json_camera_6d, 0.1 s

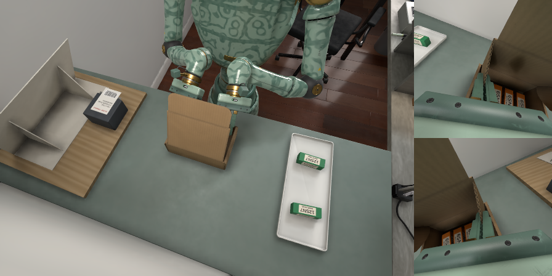R -106 -79 793, -38 92 14, -86 -40 31, 3. L 74 -23 760, -18 98 11, -98 -19 7, 3. Base. Camera 820, -4 -43 -90
{"right": {"position": [-0.106, -0.079, 0.793], "rotation": [-0.338, 0.010, -0.941, -0.863, -0.402, 0.305], "gripper": 0.003}, "left": {"position": [0.074, -0.023, 0.760], "rotation": [-0.085, 0.096, -0.992, -0.980, -0.185, 0.066], "gripper": 0.003}, "base": [0.000, 0.000, 0.000]}

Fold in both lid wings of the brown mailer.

{"right": {"position": [-0.102, -0.078, 0.819], "rotation": [-0.241, -0.183, -0.953, -0.886, -0.358, 0.293], "gripper": 0.004}, "left": {"position": [0.079, -0.023, 0.787], "rotation": [-0.050, -0.120, -0.992, -0.971, -0.228, 0.077], "gripper": 0.004}, "base": [0.000, 0.000, 0.000]}
